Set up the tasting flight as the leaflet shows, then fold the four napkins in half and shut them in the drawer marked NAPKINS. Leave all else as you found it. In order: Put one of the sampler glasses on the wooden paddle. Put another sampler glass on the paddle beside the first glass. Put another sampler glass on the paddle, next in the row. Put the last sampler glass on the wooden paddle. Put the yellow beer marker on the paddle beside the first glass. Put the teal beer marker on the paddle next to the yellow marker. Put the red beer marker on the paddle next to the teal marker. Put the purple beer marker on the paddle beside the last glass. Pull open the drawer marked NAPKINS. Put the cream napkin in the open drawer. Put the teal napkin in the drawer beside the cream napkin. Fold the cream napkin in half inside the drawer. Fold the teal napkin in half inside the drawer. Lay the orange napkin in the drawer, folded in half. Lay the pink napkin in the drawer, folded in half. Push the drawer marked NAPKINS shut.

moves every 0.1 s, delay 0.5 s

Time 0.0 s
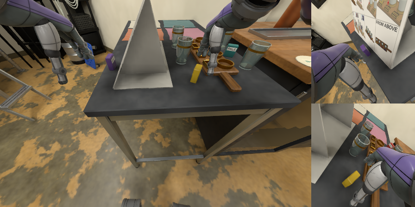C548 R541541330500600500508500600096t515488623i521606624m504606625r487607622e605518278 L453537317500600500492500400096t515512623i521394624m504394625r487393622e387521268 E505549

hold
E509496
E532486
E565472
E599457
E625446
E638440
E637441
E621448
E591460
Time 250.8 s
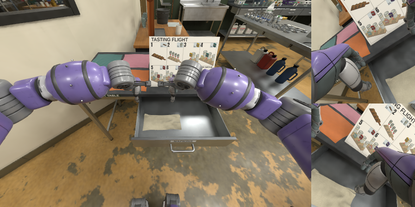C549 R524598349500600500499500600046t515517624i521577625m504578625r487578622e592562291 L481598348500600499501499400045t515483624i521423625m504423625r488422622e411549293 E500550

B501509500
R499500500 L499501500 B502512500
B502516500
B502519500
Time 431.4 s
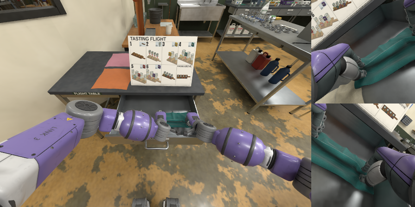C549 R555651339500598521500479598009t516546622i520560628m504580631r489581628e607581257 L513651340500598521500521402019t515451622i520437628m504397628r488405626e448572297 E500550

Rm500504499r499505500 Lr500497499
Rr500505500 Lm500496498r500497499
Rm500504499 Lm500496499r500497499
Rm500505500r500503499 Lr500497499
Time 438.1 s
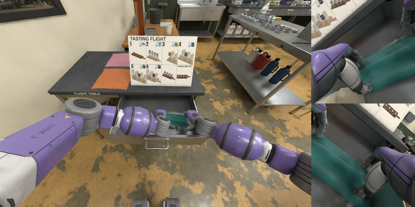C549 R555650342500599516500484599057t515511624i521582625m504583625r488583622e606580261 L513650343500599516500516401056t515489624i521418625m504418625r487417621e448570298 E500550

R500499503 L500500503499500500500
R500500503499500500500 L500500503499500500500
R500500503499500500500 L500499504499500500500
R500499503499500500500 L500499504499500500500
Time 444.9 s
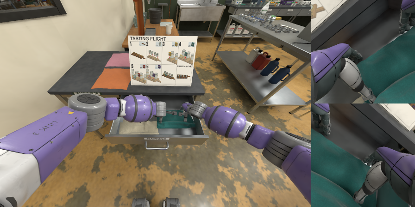C549 R551652354500600498500502600096t515488623i521606624m504605626r487607622e597579275 L511652355500600498500498400096t515512623i521394624m504394625r487393622e453567300 E500550

Rm500501500 L500501499m500502500
R500501501
hold
R500501501m500502500 Lm500501500
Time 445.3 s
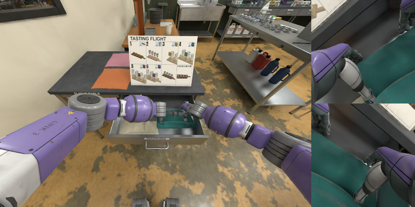C549 R551652354500600498500502600096t515488623i521606624m504605625r487607622e597579275 L512653355500600498500498400096t515512623i521394624m504394626r487393622e453567300 E500550

hold
Rm500502500
Rm500502500
Rm500502500
Rm500502500 Lm500500501
Rm500502500
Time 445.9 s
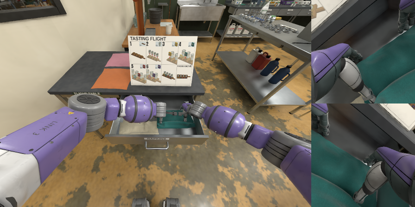C549 R551652355500600498501502600096t515488623i521606624m504605625r487607622e596579275 L512653355500600498500498400096t515512623i521394624m504395625r487393622e452567300 E500550

hold
hold
L500501500
Lm500499500
hold
Lm500499499
hold
hold
Lm500499500
hold
Rm501500500
hold
hold
Rm500499500
hold
hold
hold
Rm500499501 Lm500500501
hold
hold
hold
Rm500498500
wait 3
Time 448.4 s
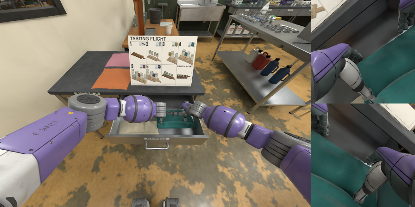C549 R551653355500600498501502600096t515488623i521606624m504607625r487607622e596579275 L512652355500600498500498400096t515512623i521394624m504393626r487393622e452567300 E500550

Lm500500499
hold
hold
hold
hold
hold
Lm500501501
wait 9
Rm501498501
Lm500501500
hold
hold
Rm500498500
hold
hold
hold
hold
hold
hold
hold
hold
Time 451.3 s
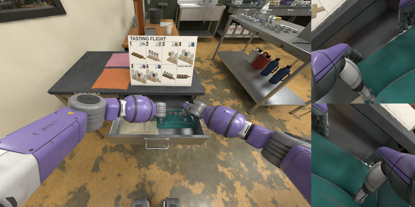C549 R551653355500600498501502600096t515488623i521606624m504606625r487607622e596579275 L512653355500600498500498400096t515512623i521394624m504393625r487393622e452567300 E500550

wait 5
Rm500498501
hold
hold
Rm500498500
hold
hold
hold
hold
R500499499501500500500t500503501i500497501m500495500r500497500 L500499499501500500500t500492501i500507501m500504500r500504500e500496501
R500497498502500500500t500509501i500491501m500490500r500491500 L500497498502500500500t500486501i500512501m500509500r500509500
R500496498503500500500t500511501i500489501m500488500r500488500 L500495498503500500500t500484501i500515501m500512500r500511500
R500497498t500511500i500488500m500488500r500488500 L500497498t500487500i500512500m500512500r500511499
R500498498t500512500i500489500m500488500r500488500 L500498498501500500500t500487500i500512500m500512500r500511500
R501499497t500513500i500488500m500488500r500488500 L500499498t500486500i500512500m500512500r500511500
R501500496t500513500i500488500m500488500r500488500 L500500497t500485500i500512500m500512500r500512500
R500500496t500512500i500488500m500488500r500488500 L500500496t500488500i500512500m500512500r500512500
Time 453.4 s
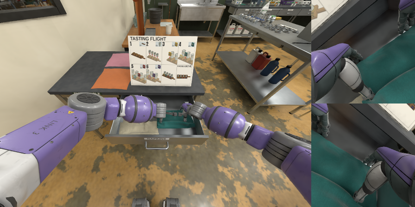C549 R551652354500600500501500600096t515491624i521602625m504601625r487603622e597579274 L512652354500600500500500400090t515505624i521401625m504398625r487397622e452566301 E500550

R499500496t500511500i500488500m500488500r500488500 L499500496t500491500i500512500m500512500r500512500
R500500497t500510500i500488500m500488500r500488500 L499500496t500493500i500505500m500512500r500512500
R500500497t500509500i500494500m500495500r500495500 L500501496t500499500i500505500m500505500r500507500
R500500497t500501500r500495500 L501501496t500498500m500505500r500506500
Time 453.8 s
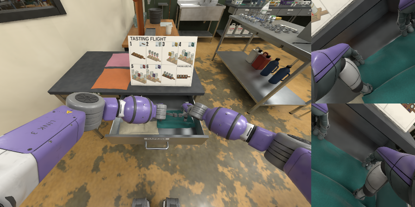C549 R551651353500600501501499600065t515506624i521586626m504586625r488587622e598579273 L512651353500600502500502400057t515488624i521417625m504413625r487412622e451566301 E500550

R500500496t500503499i500497499m500498499r500493500 L500500496i500503500m500501500
R500500496t500501500i500498500m500498500r500498500 L500500496t500493499i500505499m500502500r500503500
R500500496t500501500i500499500m499500500r500497500 L500500497t500500499i500501500
R500501496t500504500i500498500m500499500r500497500 L500500497t500501500i500499500m500502500
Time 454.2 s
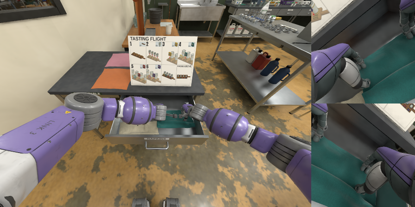C549 R551651352500600501501499600036t515520624i521571626m504571625r488572622e599579272 L511651352500600502500502400030t515475624i521431625m504428625r487427622e450566300 E500550

R500501496t500502500i500499500m500499500r500501500 L500500496t500502501m500501500
R500500496t500503500i500498500r500497500 L500500496
R500500496t500501500i500501500r500503500 L500500496
R500500497 L500500496
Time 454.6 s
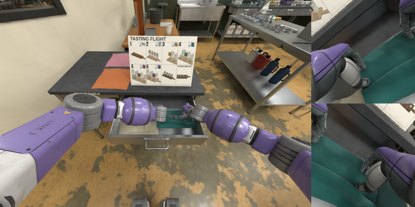C549 R551651350500600502501498600027t515525624i521567625m504567625r488566622e600579271 L512651350500600502500502400022t515471624i521436625m504432625r487433622e450567300 E500550

R500500497i500501500 L500501496
R500500497 L500501497
R500500496 L500500497
R500500496 L500500496
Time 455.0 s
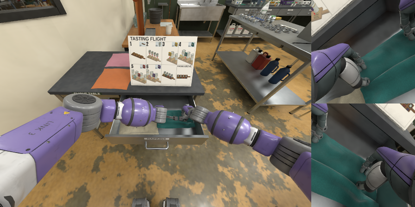C549 R551651349500600501501499600024t515527624i521566625m504566625r487565622e600579270 L512651349500600502500502400024t515473625i521434625m504433625r487433622e449567300 E500550

R500501497 L500501497
R500502498 L500502498499500500500
R500503499499500500500 L500502499498500500500
R500503500498500500500 L500503500498500500500
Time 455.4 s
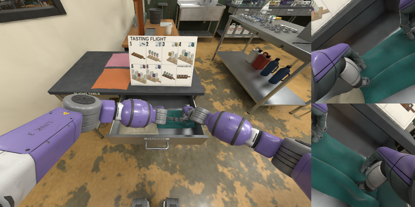C549 R551651347500600501501499600024t516528624i521567625m504566625r487567622e601579269 L512651347500600502500502400024t515472625i521434625m504433625r487433622e448567300 E500550

R500503501498500500500 L500503500498500500500
R500503501498500500500 L500503500
L500502501499500500500
hold
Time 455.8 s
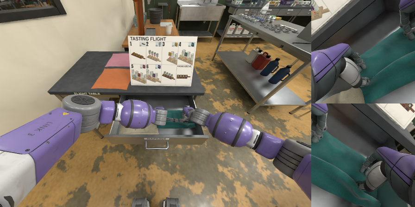C549 R551652346500600501501499600024t516528624i521567625m504566625r487567622e601580269 L512652346500600501500501400024t515472625i521434625m504433625r487433622e448568300 E500550

hold
hold
R500502499t499493500i500507500m500506500r500506500 L500501499t500505499i501494500m500494500r500495500
R500502498t499488500i500514500m500512500r500511500 L500501498t500511500i501487500m500487500r500489500
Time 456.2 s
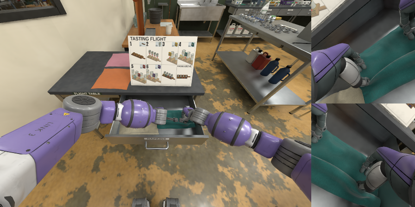C549 R551653346500600499501501600024t516528624i521566625m504566625r487567622e600580270 L512653346500600499500499400024t515472625i521434625m504434625r487433622e449568300 E500550

Rt500483500i500522499m500519500r500515500 Lt500516500i501479500m500479500r500485500
R500501498t500482500i500528499m500524500r500517500 L499501499t500518500i500474499m500474499r500483500
R500502498t500482500i500529497m500527499r500517500 L499501499t500519500i500472497m500472498r500484500
R500502498t500482500i500514500m501530497r500519500 L499501498t500519500i499476497m500471496r500482500
R500502498t500483499i500507501m501530496r500518499 L500501498t500518499i500488499m500472495r500482500
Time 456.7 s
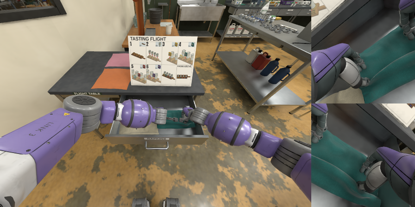C549 R551653346500600499501501600029t515525624i521568625m504568625r487570622e600580270 L512653346500600498500498400028t515474624i521432625m504431625r487431622e449568300 E500550

R500501498t500487499i500500502m501522496 Lt500513498i500498501m500485498r500489500
R500500498t500492498i500502500m500505500r500507499 L500500499m500503503r500492499
R501500498i500502499m499490503 L500500498m500512505e500497502
R501500498t501500500m499486504 L500500498m500511504
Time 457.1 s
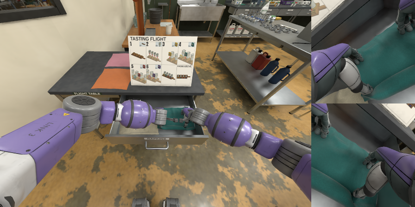C549 R551653345500600499501501600081t515503624i521601623m504597624r487591622e601580269 L512653345500600498500498400080t515496625i521400624m504401624r487410622e448568300 E500550

R500501498i500503499m499490503 L501500498m500507502
R500501498m500495502 L500501498m500506501
R500501498m500496501 L500501498
R500501498i500501500m500495501 L500501498m500504501
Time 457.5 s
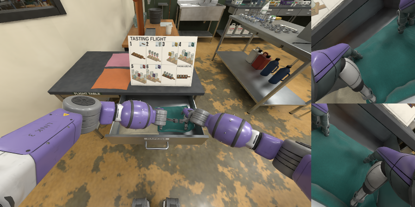C549 R551653344500600499501501600096t515487623i521604625m505617622r487607621e601580269 L511653344500600498500498400096t515512623i521393624m504387623r487394622e448568300 E500550

R500501498i500499500 L500501497m500503501
R500501498t499500500m500496501 Lm500503501
R501501498 L500502498
R501502498m501496501 L500502498
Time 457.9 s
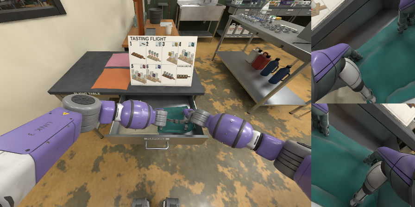C549 R551653343500600499501501600096t516488623i521607624m504609625r487607621e602580268 L512653344500600499500499400096t515512623i521394624m504393625r487393621e448567300 E500550

R500502498 L500502497
R500502498
R500502498m500497501e502497502 L500502498
R500502498e502497502 L500502497
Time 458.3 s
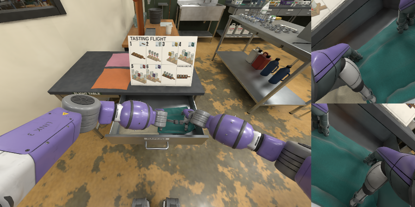C549 R551653343500600499501501600096t515488623i521605624m504607625r487607621e602580268 L512653343500600499500499400096t515512623i521394624m504394625r487393621e448567300 E500550

R500502497
L500501498
R500502497 L500501498m500502500
L500502497
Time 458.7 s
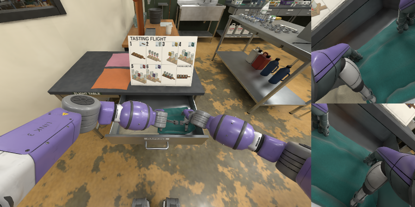C549 R551653342500600499501501600096t515488623i521606624m505606625r487607621e602580267 L512653342500600499500499400096t515512623i521394624m504394625r487393621e448568300 E500550

R500502498
Lm500501501
L500501499
Rm499498501
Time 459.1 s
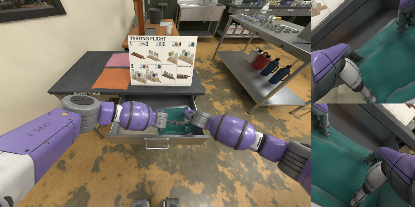C549 R551653341500600499501501600096t515488623i521606624m504606625r487607621e603579268 L512652341500600499500499400096t515512623i521394624m504394625r487393621e447568300 E500550

hold
hold
R501502499
Rt500503501i500492501m500495500r500496500 Lt500492501i500503501m500505500r500504500
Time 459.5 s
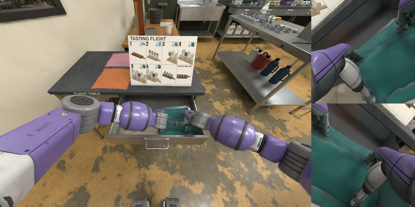C549 R551652341500600499501501600096t515488623i521606624m504606625r487607621e603579267 L512653341500600499500499400096t515512623i521394624m504394625r487393621e447568300 E500550

R501500500t500508502i500486502m500491500r500490500 L500500500t500486501i500509501m500510500r500510500
R501498500499499500500t500511501i500485501m500488500r500487500 L500498500t500484501i500511501m500512500r500513500
R501495501500499500500t500512500i500494500m500488500r500487500 L500495501500499500500t500493500i500513500m500513500r500512500
R500493501t500510500i500496500m500495500r500494500 L500492501501499500500t500497500i500501500m500501500r500505500
R500492501501499500500t500503500m500495500r500496500 L501492500501499500500t500492500i500503500m500502500r500505500
R501494501t500502500i500497500m500499500r500495500 L502494499501499500500t500498500i500503500m500503500
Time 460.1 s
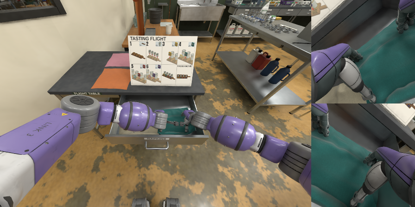C549 R551652341500600499501501600095t515491624i521598625m504603625r487603621e603579267 L512652341500600499500499400093t515505624i521398625m504397625r487398621e447568299 E500550

R503497501501498500500t500505500i500496500m500498500r500494500 L503497499501498500500t500496500i500502500m500502500r500503500
R504499501t500499500i501500500r500499500 L504499498501498500500t500495500i500504500m500504500
R504500501501498500500t500504500i500498500m500497500r500502500 L504500498501498500500t500502500i500502500
R504500501501498500500t500499500i500502500m500498500 L504500498500498500500
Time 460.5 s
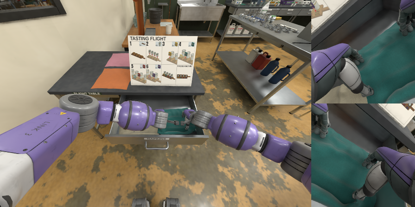C549 R551650341500600500499500600073t515504625i521590625m504592625r487591621e604578267 L512650341500600499501499400075t515496624i521406625m504405625r487408621e446567300 E500550

R505500501500498500500 L504500498500498500500r500499500
R505501500500498500500 L504501498501498500500
R503502501 L503502499
R502504500500499501500 L502504499
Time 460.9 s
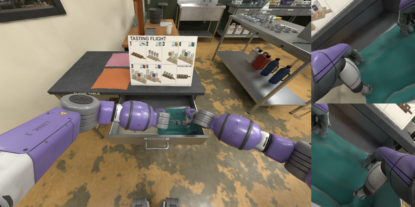C549 R553649341500600501497499600069t515505625i521587625m504591625r487587621e605577267 L513649340500600501503501400065t515491624i521410625m504409625r487411621e447567300 E500550

R501505500 L501505499500499500500
R501506500 L501506499e504500500
R499506500 L501506500e504500500
R500505500 L500505501
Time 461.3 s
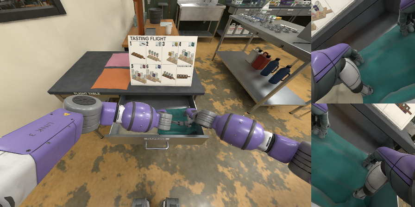C549 R554649341500600501494499600069t515505625i521589625m504589625r487589621e606576266 L515649339500600502506502400068t515495624i521411625m504411625r487410621e449568300 E500550

R500504500 L499504500
R500503500 L500503500
L500502500
R500503500 L500502500
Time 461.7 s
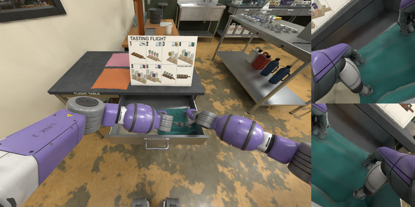C549 R555651342499600501493499600069t515505625i521589625m504589625r487589621e606576266 L515651339500600502507502400069t515495624i521411625m504411625r487410621e450569299 E500550

hold
hold
hold
R500501499 L500500500
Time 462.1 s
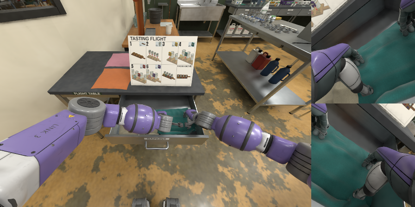C549 R555652342499600501494499600069t515505625i521589625m504589625r487589621e606577266 L515653339500600502507502400069t515495624i521411625m504411625r487410621e451570299 E500550

R500500499 L500499500
R500498500 L499497500
R499496500 L499495500
R498495500 L498495500
R497496500 L497496500
R496498500 L495498500
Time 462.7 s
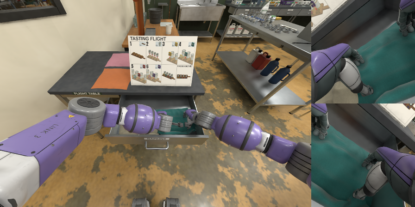C549 R555652342499600501493499600069t515505625i521589625m504589625r487589621e606577266 L515653339500600501507501400069t515495624i521411625m504411625r487410621e451570299 E500550

R494499500 L495499500
R494500500 L495501500
R495502500 L496502500
R498503500 L498503500
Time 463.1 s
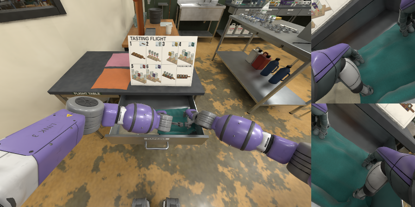C549 R554651342499600501494499600069t515505625i521589625m504589625r487589621e606577266 L514651339500600502507502400069t515495624i521411625m504411625r487410621e450569299 E500550

R499504500 L499504500
R500504500 L500504500
R500504500 L500504500
R500503500 L501503500
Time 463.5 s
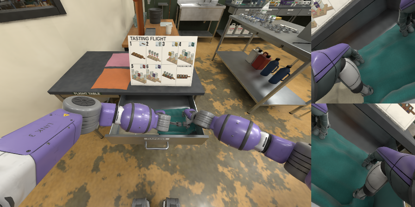C549 R552651342499600501493499600069t515505625i521589625m504589625r487589621e605578266 L512651339500600502507502400069t515495624i521411625m504411625r487410621e448569299 E500550

R500503500 L500503499
hold
hold
L500502500
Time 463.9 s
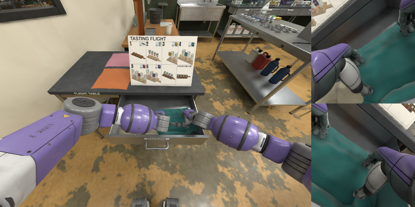C549 R552652342499600501494499600069t515505625i521589625m504589625r487589621e604578266 L512652339500600502507502400069t515495624i521411625m504411625r487410621e448569299 E500550

hold
Rt500502500i500498500m500497500r500497500 Lt500496500i500503500m500503500r500503500
Rt500504500i500495500m500495500r500494500 Lt500494500i500505500m500505500r500505500
Li500505500m500505500r500505500
Rt500505500i500495500m500495500r500495500 Lt500494500i500505500m500505500r500505500
Rt500505500i500495500m500495500r500495500 Lt501494500i500505500m500505500r500505500
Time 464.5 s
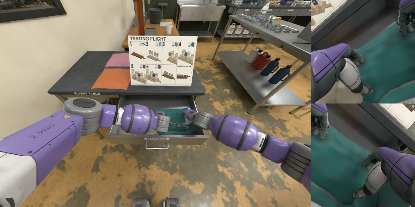C549 R552653342499600501494499600069t515504625i521589625m504589625r487589621e604578267 L512653339500600501507501400069t515495624i521412625m504411625r487410621e448570299 E500550

Ri500495500m500495500r500495500 Li500505500m500505500r500505500
Rt500505500i500495500m500495500r500495500 Lt501495500i500505500m500505500r500505500
Rt500505500i500495500m500495500r500495500 Lt500495500i500505500m500505500r500505500
Rt501505500i500495500m500495500r500495500 Li500505500m500505500r500505500
Rt501506500i500495500m500495500r500495500 Lt500495500i500505500m500505500r500505500
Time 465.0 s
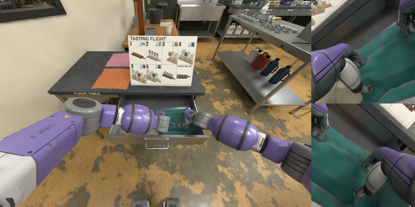C549 R552653342499600501494499600063t515506624i521584625m504584625r487583621e604578267 L512653339500600501507501400059t514491624i521417625m504416625r487416621e448570299 E500550

Ri500495500m500495500r500495500 Li500505500m500505500r500505500
Rt500506500i500495500m500495500r500496500 Lt500496500i500505500m500505500r500505500
Rt500506500i500495500m500495500r500496500 Lt500496500i500505500m500505500r500505500
Ri500495500m500495500r500496500 Lt500496500i500505500m500505500r500505500
